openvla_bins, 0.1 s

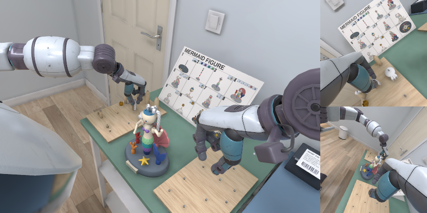R 107 114 423, -7 80 59, -52 -53 67, 8, tips 21 38 153, 23 78 155, 9 54 92. L -114 -25 911, -7 79 61, -82 30 -48, 0, tips 21 -45 153, 25 -71 155, 9 -54 86. Camera 609, 8 -79 -60

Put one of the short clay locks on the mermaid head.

128 128 128 128 128 128 16 128 128 128 128 128 128 128 128 128 126 127 118 127 138 136 1 128 128 128 128 129 128 128 128 128
